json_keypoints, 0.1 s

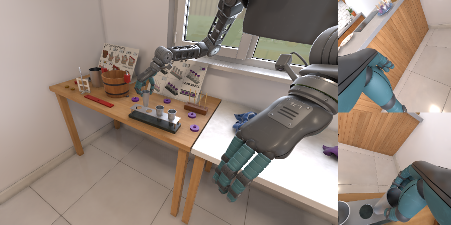R 425 -365 170, 1 -1 -100, 100 -1 1, 37, tips 16 20 124, 24 71 125, 7 72 125, -10 42 60. L 480 297 337, 0 0 -100, -100 0 0, 96, tips 15 12 123, 21 -106 124, 4 -106 125, -13 -107 122. Base. Camera 694 394 562, -41 -73 -54, -89 46 6
{"right": {"points": [423.8, -364.5, 289.9, 396.3, -365.0, 169.6, 453.3, -365.8, 170.1], "thumb": [15.5, 19.6, 124.3], "index": [23.5, 71.2, 125.2], "middle": [6.5, 72.1, 124.9], "ring": [-9.9, 41.7, 59.9]}, "left": {"points": [479.7, 297.0, 456.8, 421.6, 297.1, 336.8, 537.6, 297.1, 336.7], "thumb": [15.0, 12.0, 123.1], "index": [21.1, -105.7, 124.2], "middle": [4.0, -106.2, 125.3], "ring": [-12.6, -106.9, 121.5]}, "base": [0.0, 0.0, 0.000]}

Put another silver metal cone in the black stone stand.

{"right": {"points": [414.8, -345.2, 278.9, 395.3, -345.5, 158.7, 435.8, -346.0, 159.0], "thumb": [16.5, 39.6, 120.3], "index": [22.5, 62.2, 124.2], "middle": [5.5, 63.1, 122.9], "ring": [-9.9, 41.7, 57.9]}, "left": {"points": [479.8, 296.8, 456.8, 421.7, 296.8, 336.8, 537.7, 296.8, 336.7]}, "base": [-0.1, 0.1, 0.000]}
